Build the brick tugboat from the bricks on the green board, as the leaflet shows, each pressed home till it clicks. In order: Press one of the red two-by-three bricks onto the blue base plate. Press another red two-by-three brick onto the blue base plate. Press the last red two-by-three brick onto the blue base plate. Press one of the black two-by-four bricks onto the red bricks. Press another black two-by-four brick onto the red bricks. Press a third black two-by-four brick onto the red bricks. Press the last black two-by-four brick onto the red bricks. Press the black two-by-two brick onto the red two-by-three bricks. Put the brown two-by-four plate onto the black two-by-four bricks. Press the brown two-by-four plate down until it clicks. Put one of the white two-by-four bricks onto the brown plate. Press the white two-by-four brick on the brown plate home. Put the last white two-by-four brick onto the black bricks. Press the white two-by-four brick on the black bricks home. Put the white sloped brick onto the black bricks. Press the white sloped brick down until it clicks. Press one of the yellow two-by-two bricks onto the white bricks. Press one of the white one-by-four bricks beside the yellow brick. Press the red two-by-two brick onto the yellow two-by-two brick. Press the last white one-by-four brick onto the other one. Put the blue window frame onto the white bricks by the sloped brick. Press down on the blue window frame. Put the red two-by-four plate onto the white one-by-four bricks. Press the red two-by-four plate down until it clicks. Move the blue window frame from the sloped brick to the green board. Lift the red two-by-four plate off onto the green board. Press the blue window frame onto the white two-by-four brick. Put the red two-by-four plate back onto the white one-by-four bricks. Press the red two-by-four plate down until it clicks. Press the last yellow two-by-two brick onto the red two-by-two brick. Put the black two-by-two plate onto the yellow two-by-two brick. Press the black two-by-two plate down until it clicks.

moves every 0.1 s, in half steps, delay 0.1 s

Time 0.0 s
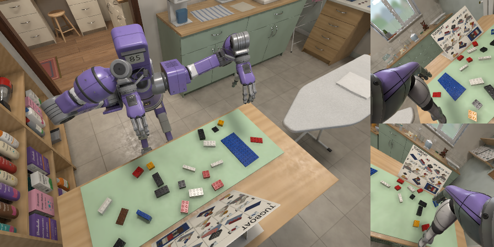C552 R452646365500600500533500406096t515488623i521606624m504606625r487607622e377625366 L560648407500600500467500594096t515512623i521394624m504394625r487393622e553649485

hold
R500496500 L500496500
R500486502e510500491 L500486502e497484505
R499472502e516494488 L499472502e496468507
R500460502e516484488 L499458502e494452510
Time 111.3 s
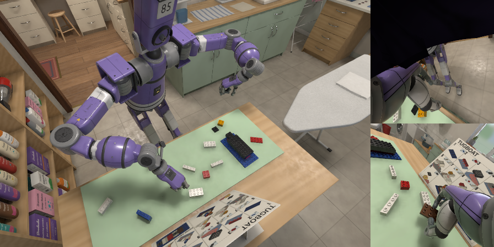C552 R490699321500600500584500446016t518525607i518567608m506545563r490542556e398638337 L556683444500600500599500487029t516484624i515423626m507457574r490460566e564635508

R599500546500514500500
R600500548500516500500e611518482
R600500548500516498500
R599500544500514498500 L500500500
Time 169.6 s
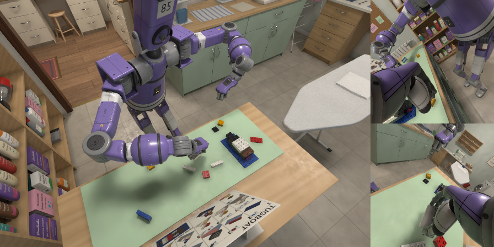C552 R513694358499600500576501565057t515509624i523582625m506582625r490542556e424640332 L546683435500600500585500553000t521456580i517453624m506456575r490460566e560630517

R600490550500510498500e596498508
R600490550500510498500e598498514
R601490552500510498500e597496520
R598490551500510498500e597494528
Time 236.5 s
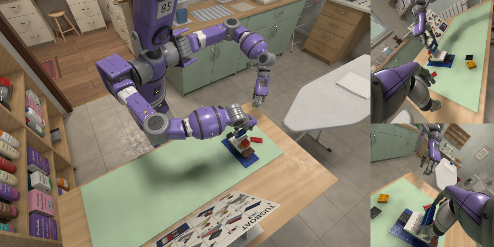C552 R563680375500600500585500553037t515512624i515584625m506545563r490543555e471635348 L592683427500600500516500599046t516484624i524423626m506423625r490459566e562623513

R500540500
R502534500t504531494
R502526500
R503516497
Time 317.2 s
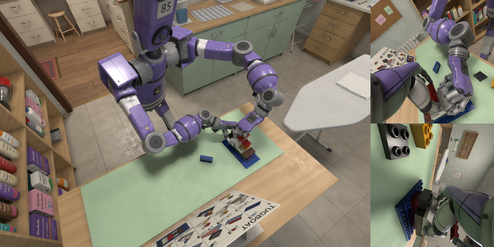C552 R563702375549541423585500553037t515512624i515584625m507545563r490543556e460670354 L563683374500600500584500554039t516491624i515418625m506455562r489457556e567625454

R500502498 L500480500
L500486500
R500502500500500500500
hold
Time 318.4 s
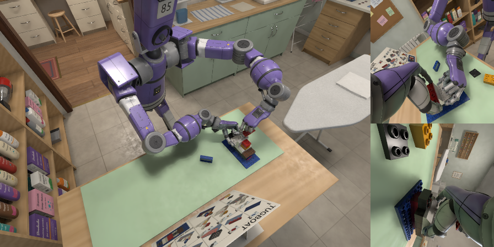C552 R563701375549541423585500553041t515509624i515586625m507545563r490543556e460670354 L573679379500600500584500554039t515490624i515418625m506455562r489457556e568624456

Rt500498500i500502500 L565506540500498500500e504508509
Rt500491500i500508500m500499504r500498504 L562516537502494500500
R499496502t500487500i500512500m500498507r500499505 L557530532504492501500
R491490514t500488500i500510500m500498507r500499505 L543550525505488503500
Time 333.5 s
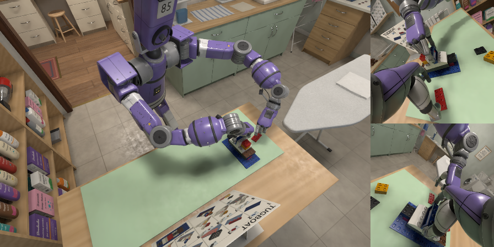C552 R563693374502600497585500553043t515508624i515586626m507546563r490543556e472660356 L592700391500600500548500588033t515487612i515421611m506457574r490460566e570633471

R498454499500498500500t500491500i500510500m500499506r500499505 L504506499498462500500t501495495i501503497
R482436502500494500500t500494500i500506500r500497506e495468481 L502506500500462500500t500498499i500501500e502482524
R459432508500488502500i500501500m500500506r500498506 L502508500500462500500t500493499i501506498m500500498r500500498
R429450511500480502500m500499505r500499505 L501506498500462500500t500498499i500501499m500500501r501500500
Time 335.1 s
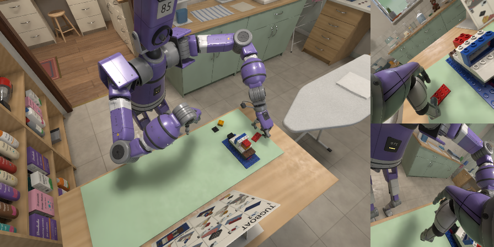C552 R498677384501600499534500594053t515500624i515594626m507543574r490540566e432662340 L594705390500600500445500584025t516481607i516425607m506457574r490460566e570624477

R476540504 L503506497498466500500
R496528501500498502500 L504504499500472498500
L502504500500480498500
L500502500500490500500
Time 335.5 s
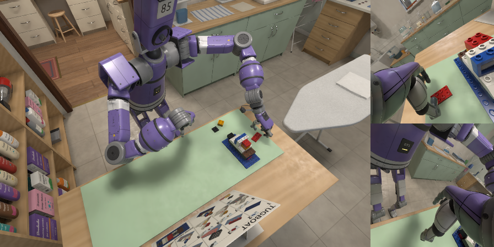C552 R495683385500600500530500595053t515500624i515594626m507543574r490540566e428665340 L595706389501600500429501571025t516481607i516425607m506457574r490460566e571626475

R500500500
hold
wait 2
L496514499
L491530498
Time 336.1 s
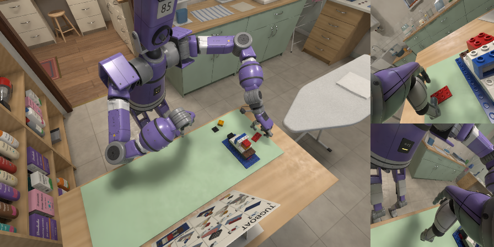C552 R495683385500600500530500595053t515500624i515594626m507543574r490540566e428665340 L595706389500600500429501570025t516481607i516425607m506457574r490460566e571626475

L491542498500502500500
L494546499
L498540500
L498530500
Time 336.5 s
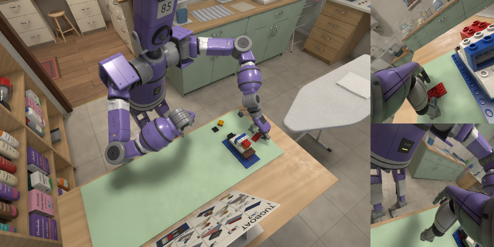C552 R495683385500600500530500595053t515500624i515594626m507543574r490540566e428665340 L593715389500600500429500571025t516481607i516425607m506457574r490460566e570631473

hold
L500506500
hold
Lt500501500i500500501
Lt501497500i500502501
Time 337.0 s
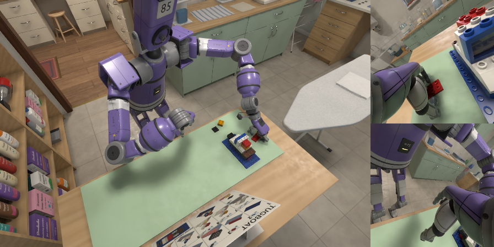C552 R495683385500600500530500595053t515500624i515594626m507543574r490540566e428665340 L593717389500600500429501571025t516481606i516425607m506457574r490460566e570632472

Lt501495500i500504501
Lt501496500i501505500
Li500505500
Lt500499500i500504500
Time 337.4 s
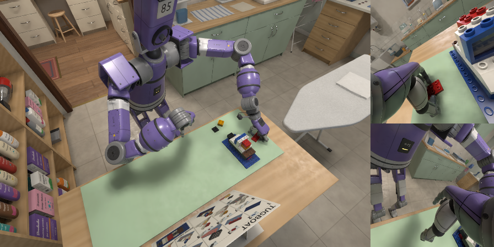C552 R495683385500600500530500595053t515500624i515594626m507543574r490540566e428665340 L593717389501600499429501571019t517477606i517430607m506457574r490460566e570632472

Li500504501
Lt500497501i500504501
Lt500496501i500504501
Lt500499500i500501500
Lt501495498i501504498m500500498r500500498
Lt501491497i501508496m500500497r500500497
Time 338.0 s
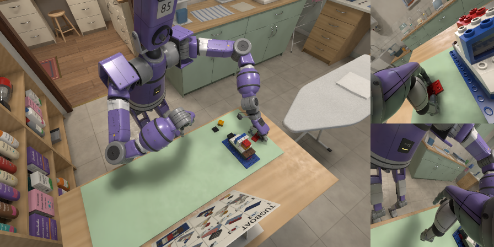C552 R495683385500600500530500595053t515500624i515594626m507543574r490540566e428665340 L593717389501600499429501571016t517476606i517433607m506457574r490460565e570632472

Lt501491497i502509496m500500497
Lt501490497i502511496m500500497r500500497
Lm500500497r500500497
Lm500500497
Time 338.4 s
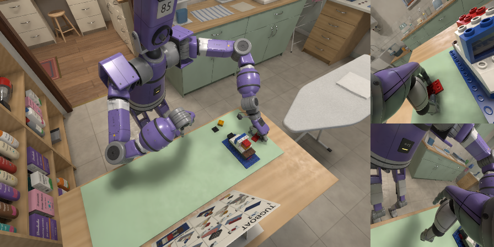C552 R495683385500600500530500595053t515500624i515594626m507543574r490540566e428665340 L593717389500600500429501571015t517475606i518433607m506456570r490459561e570632472

Lm500500497r500499497
hold
Lm500500497r500499497
hold
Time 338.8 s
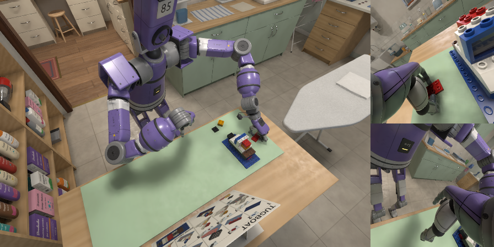C552 R495683385500600500530500595053t515500624i515594626m507543574r490540566e428665340 L593717389500600500429501571015t517475606i518433607m506456566r490458558e570632472

Lm500500497r500499498
hold
hold
L500496500m500499499r500499499
L500488500
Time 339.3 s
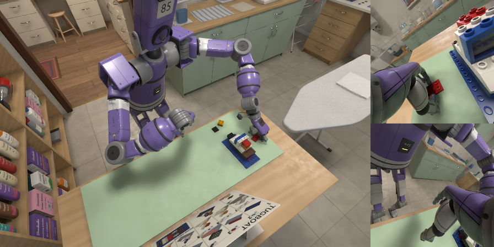C552 R495683385500600500530500595053t515500624i515594626m507543574r490540566e428665340 L593717389500600500429500571015t517475607i518433608m506456563r490457556e570632472

L500480500
L498474500
L495460495
L487448491500504500500e500466500
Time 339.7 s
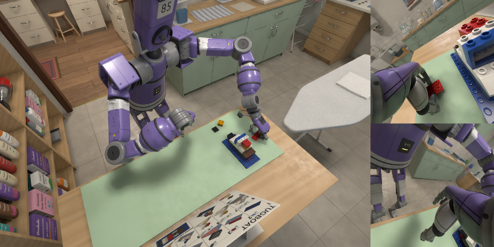C552 R495683385500600500530500595053t515500624i515594626m507543574r490540566e428665340 L593712389500600500429501571016t517475607i518433608m506455563r490457555e571630474

L474428484500506502500
L458414477502508501500
L448408471502510500500
L443410466500514500500
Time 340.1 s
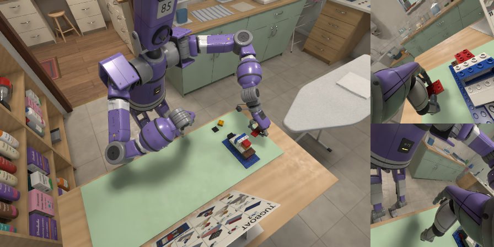C552 R495683385500600500530500595053t515500624i515594626m507543574r490540566e428665340 L586695384500600500433500574016t517475607i518433608m506455563r490457555e570621474

L435418460500516500500e492456477
L428434456500516500500e490456467
L423466453500516500500
L425498454500516502500
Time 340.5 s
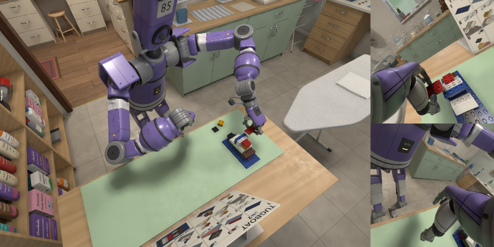C552 R495682385500600500530500595053t515500624i515594626m507543574r490540566e428664341 L571681376501600499442501581016t517475607i518433608m506455563r490457555e568613468

L450532471
L481540488500504500500
L496532499
hold
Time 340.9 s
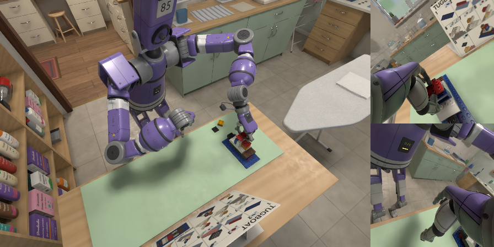C552 R495683385500600500530500595053t515500624i515594626m507543574r490540566e428664341 L565688372500600500446500584016t517475607i518433608m506455563r490457555e568617463

hold
hold
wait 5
L499506502500502500500
L499510504500504500500
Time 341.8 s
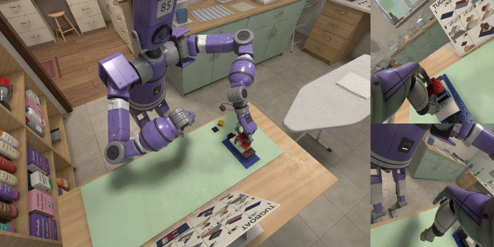C552 R495683385500600500530500595053t515500624i515594626m507543574r490540566e428664341 L565688372500600500446500584016t517475607i518433608m506455563r490457555e568617463

L499512504
L498510500
hold
L500504498
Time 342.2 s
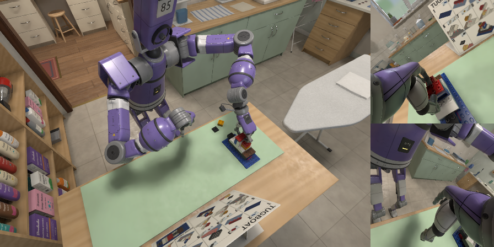C552 R495683385500600500530500595053t515500624i515594626m507543574r490540566e428664341 L564690372500600500447500585016t517475607i518433608m506455563r490457555e569618463

L503504497
L505504495
hold
L502502500
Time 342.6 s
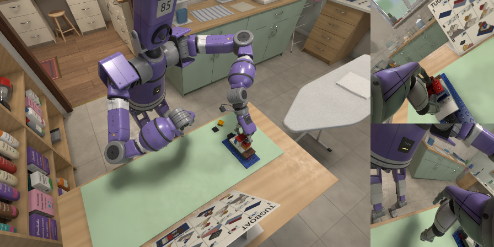C552 R495683385500600500530500595053t515500624i515594626m507543574r490540566e428664341 L565690372500600500447500585016t517475607i518433608m506455563r490457555e568618463

L501502504
L499502506
L499504502
hold
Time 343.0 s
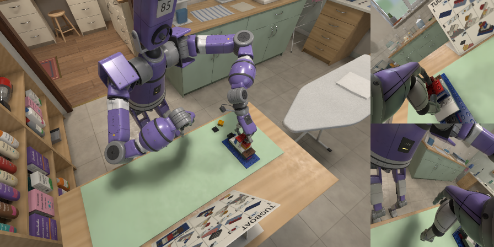C552 R495683385500600500530500595053t515500624i515594626m507543574r490540566e428664341 L565690372500600500447500585016t517475607i518433608m506455563r490457555e569618463

L500504498
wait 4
Lt500495498i501505499
Lt501500500i500501500
Lt500501500i500499500
Lt500502500i500498500
Lt499503500i499497500
Lt499503500i499496500
Lt499506500i499492501m500501504r500502504
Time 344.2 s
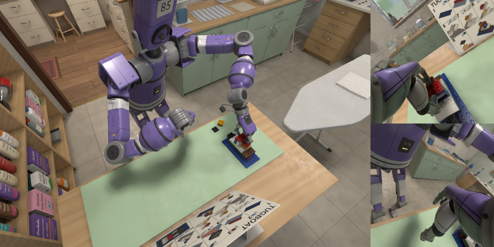C552 R495683385500600500530500595053t515500624i515594626m507543574r490540566e428664341 L565691372500600500447500585019t517478607i517432607m506455563r490457555e569618463

Lt500503499i499491501m500502507r500503506
Lt500501499i499492501m500501508r500502507
Li499494502m500500506r500501506
Lm500499504r500500504
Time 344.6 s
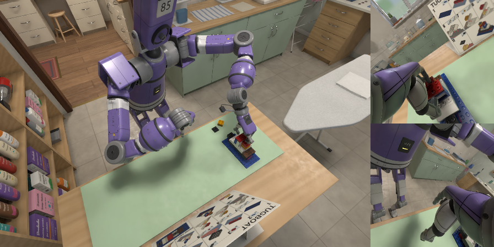C552 R495683385500600500530500595053t515500624i515594626m507543574r490540566e428664341 L565691372500600500447500585025t517481606i517424607m506457570r490459562e569618463

Li499497502r500500503
L500494500m500500502
L500478500e498482500
L502458500i499499501e497472505
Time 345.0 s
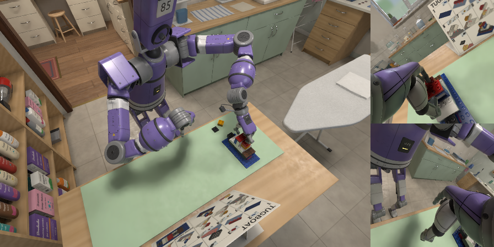C552 R495683385500600500530500595053t515500624i515594626m507543574r490540566e428665341 L565690372500600500447500585027t517481606i516422608m506457574r490460566e568617463

L500442500i500503499e496466507
Re497492497 L500448500
L500474500i501503499
hold
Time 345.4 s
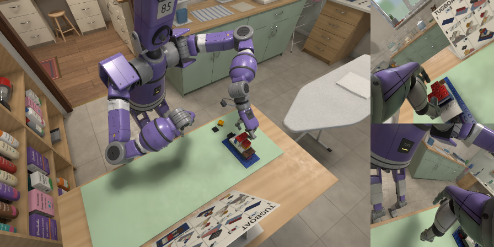C552 R495683385500600500530500595053t515500624i515594626m507543574r490540566e428664340 L565680372500600500447500585025t517481606i516424608m506457574r490460566e568612465

Li500501500
hold
Lt504498502i499497502m500500501
Lt522487504i500481507m500501515r500501507
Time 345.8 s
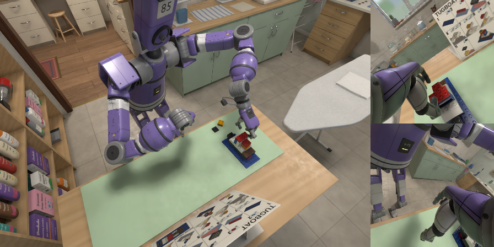C552 R495683385500600500530500595053t515500624i515594626m507543574r490540566e428664340 L565680372500600500447500585025t518481607i516424608m506457575r490460566e568612465

Lt543467498i503458505m498471545r499494531
Lt546449484i505444491m497419543r495454553
Lt527439470i508457485m499399513r493402527
Lt497445467i508480489m501425486r494410502
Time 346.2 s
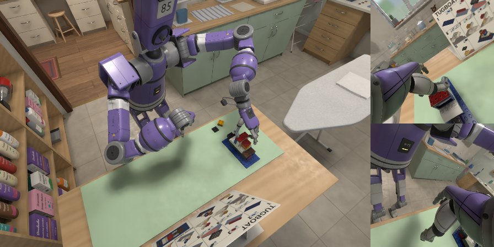C552 R495683385500600500530500595053t515500624i515594626m507543574r490540566e428664340 L565680372500600500447500585041t571431595i521367605m503383624r486413621e568612465

Lt488467479i506492494m501468482
Lt490487492i502500501m500493494
Lt497506505i494521517m499520512r500506504
Lt493522513i490554528m499567516r502543516
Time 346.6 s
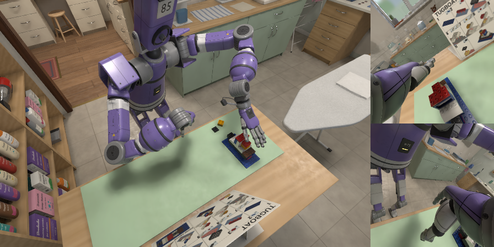C552 R495683385500600500530500595053t515500624i515594626m507543574r490540566e428664340 L565680372500600500447500585023t560400576i524365606m504357611r483363605e568612465

Lt482536513i493579521m501596483r505585497
Lt470543502i498568506m503576457r507584460
Lt471536495i501539497m502534457r505549451
Lt482520493m501507480r502513469
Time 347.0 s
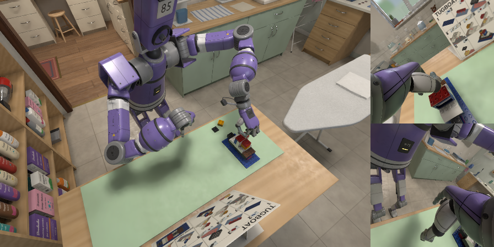C552 R495683385500600500530500595053t515500624i515594626m507543574r490540566e428664340 L565680372500600500447500585000t532445586i518451625m506455583r490459579e568612465

Lt492508496i500501500m500502493
Lt493503496m500500495r500500494
L500504500496500499500t496502498i500502499m500500496
L499506502486500495500t497501499
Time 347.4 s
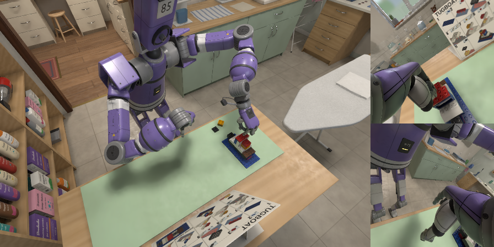C552 R495683385500600500530500595053t515500624i515594626m507543574r490540566e428664340 L565680372501600499447501585000t523455582i518452625m506456575r490460567e568612465

L499510506477500491500t499501498
L500510508471500490500t499500498i500501500
L500514508471502490500
L499512504473502492500i500500501
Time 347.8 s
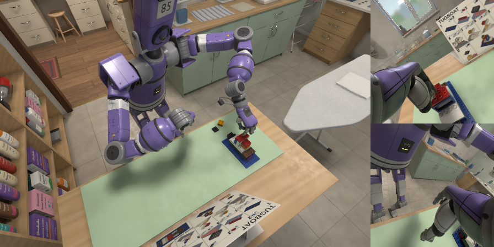C552 R495683385500600500530500595053t515500624i515594626m507543574r490540566e428664340 L565682373507598481448520583000t521456580i517453624m506457574r490460566e570618472

L499508502478502493500
L499506502482500494500
L499504502489500496500
hold
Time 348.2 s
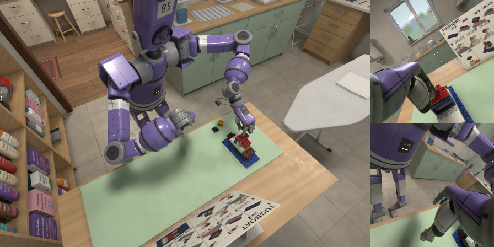C552 R495683385500600500530500595053t515500624i515594626m507543574r490540566e428664340 L565683373511595469450532580000t521456580i518453624m506457574r490460566e571624477

hold
hold
L500502502
L501506504
L500514502
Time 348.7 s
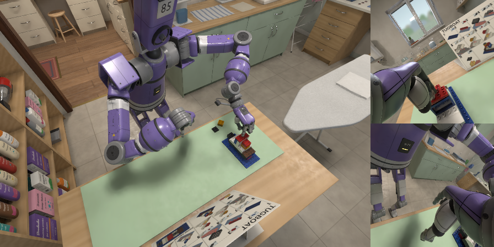C552 R495683385500600500530500595053t515500624i515594626m507543574r490540566e428664340 L565684373511594469450532580000t521456580i518453624m506457574r490460566e571625477

L500524500
L500532500e501512494
L499538502i499498501
L500536500
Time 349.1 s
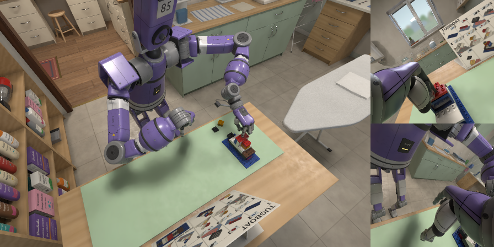C552 R495682385500600500530500595053t515500624i515594626m507543574r490540566e428664340 L565686373512594467450534580000t521456580i517453624m506457574r490460566e571626477

L500534500
hold
L500532502
L500520502
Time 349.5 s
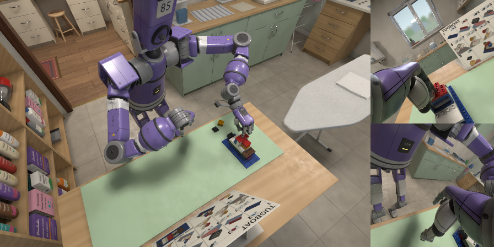C552 R495683385500600500530500595053t515500624i515594626m507543574r490540566e428664340 L565686373512594467450535580000t521456580i517453624m506457574r490460566e571627477

L500506500
L501502498
hold
Li500499500
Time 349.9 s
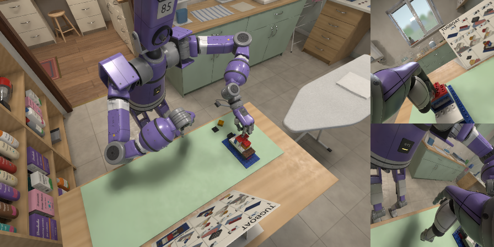C552 R495683385500600500530500595053t515500624i515594626m507543574r490540566e428664340 L565686373511594469450532580000t521456580i517453624m506457574r490460566e571626477

hold
L500504500
hold
Li499496502
Rt500499500i501502500m499500504
Rt500495500i503506500m499502520
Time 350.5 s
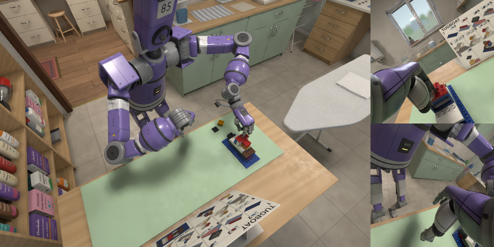C552 R495683385500600500530500595053t515500624i515594626m507543575r490540566e428664340 L565686373511594469450532580000t521456580i517451625m506457574r490460566e571626477

Rt500491499i506510499m498522541 Li500498500
Rt500490499i507509499m500555544 Li500499500
Rt500493499m501553528 Li499498501
Rt500496499m502539508 Li500502499
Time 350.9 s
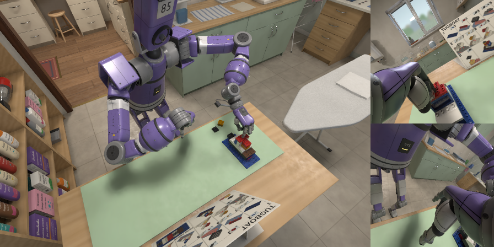C552 R495683385500600500530500595087t515490624i522604625m505579623r490540566e428664340 L565686373511594469450532580000t521456580i517450625m506457574r490460566e571626477

Rm501517500
Li500499500
Li500503499
Li501504499
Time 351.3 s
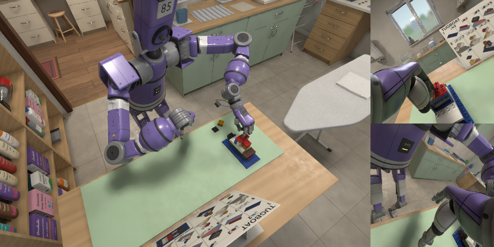C552 R495683385500600500530500595096t515488623i523604625m506606626r490540566e428664340 L565686373511594469450532580000t521456580i517451624m506457574r490460566e571626477

Li501505498
Li501506498
Li500503499
Li500504499
Rt500507502i500499501m500499500 Li501506498
Rt500513502i500493501m500493500 L499496502i501508497
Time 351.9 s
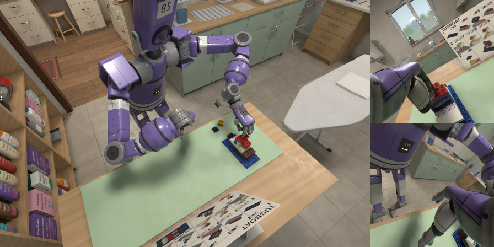C552 R495683385500600500530500595096t515489623i523604625m506606626r490540566e428664340 L565686373511594469450533580000t521456580i517454624m506457574r490460566e571626477

Rt500516501i500489500m500489500 L499488502i501507497
Rt500512500i500489500m500489500 L504472507
Rt500509500i500490500m500489500 L510460514502500500500i500498501
R512494505i500490500m500488500 L526466541507500503500i499494502e497470546
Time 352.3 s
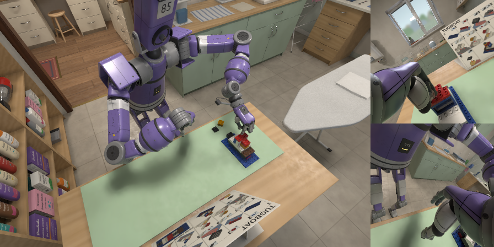C552 R495683385500600500530500595070t515506625i523590626m506592626r490540566e428664340 L566681375511595469450532580000t521456580i518459622m506457574r490460566e570623479

R526490514500502500500t500505500i500496500m500490500 L541486570511500504500e492474570
R550502529500504500500i500497500m500495500 L554498590514498505500e487484585
R571518541500504500500t500504500 L555500594514498505500e482490591
R583534548500504500500t500499500i501500500m500499500 L556506596516500506500e480496587
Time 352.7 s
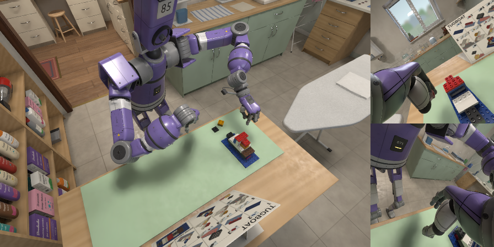C552 R504683390499600500532500595057t515511625i523584626m506583626r490540566e438665342 L575680392508597478448524582000t521456580i518455623m506457574r490460566e568620495

R586534549500506498500t500502500i500499500m500497500 L557502593514500507500
R588538551500506500500t500510499i500495500m500494499r500501498 L558502595514500507500
R588534551500506498500t499500500i500501500m500500499r500501500 L558500595514500505500
R588534551500506498500i500500499m500502500 L558502595515500505500
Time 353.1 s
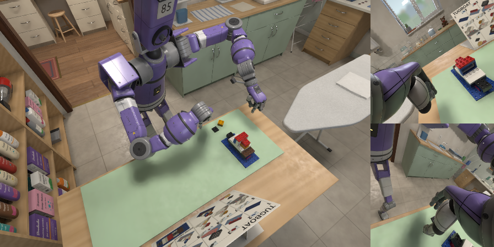C552 R522691400499600500536500593049t515516624i524581626m506579625r490541565e454669350 L587680411504599486448514584000t521456580i518455623m506457574r490460566e562622512

R588536551500506498500t500495500r500500501 L558502595515500505500
R585534548500506498500i500499500 L552502590515500505500
R581534545 L551502586515500505500
R567526538500504498500 L541510568511500504500
